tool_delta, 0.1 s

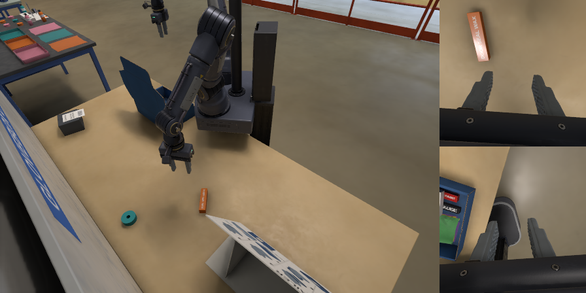R -363 527 1500, 0 100 0, 36 0 93, 38. L -190 704 605, 0 100 1, -97 -1 23, 51. Base. Camera 1675, -4 70 71, 100 6 0

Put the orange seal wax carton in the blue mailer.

R500500500 L509479526501500493500 B500500500
